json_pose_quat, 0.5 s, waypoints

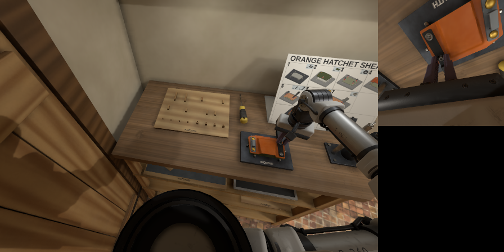R 579 -409 55, 1 -1 -100, 50 86 0, 13. Base. Camera 244 -6 634, 61 -5 -79, -9 -100 0
{"arm": {"position": [0.579, -0.409, 0.055], "rotation": [0.004, 0.260, 0.966, -0.002], "gripper": 0.013}, "base": [0.000, 0.000, 0.000]}

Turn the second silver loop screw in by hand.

{"arm": {"position": [0.578, -0.409, 0.051], "rotation": [0.005, 0.169, 0.986, -0.001], "gripper": 0.000}}
